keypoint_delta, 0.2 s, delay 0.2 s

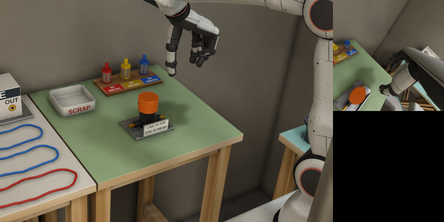R 105 675 1303, 0 100 1, 68 -1 73, 78, tips 22 16 177, 34 116 178, 9 115 178, -14 57 94, -30 55 84. Camera 873, 4 54 84, 100 -8 0

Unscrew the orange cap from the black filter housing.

R433535484476499545524500446t500501500i499500500m499501500r500500500l500500500
